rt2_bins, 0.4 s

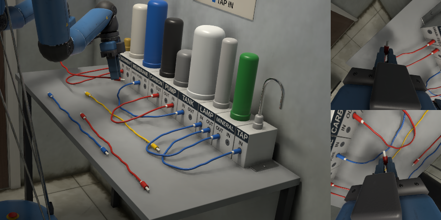R 412 -28 117, 11 -25 -96, -71 -70 10, 13. L 389 369 120, 24 12 -96, 63 -77 7, 12. Base. Camera -354 -1499 684, 52 77 -38, 85 -53 9

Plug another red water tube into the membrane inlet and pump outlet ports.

0 130 88 136 135 122 186 255 138 50 136 133 130 78 255 128 128 128
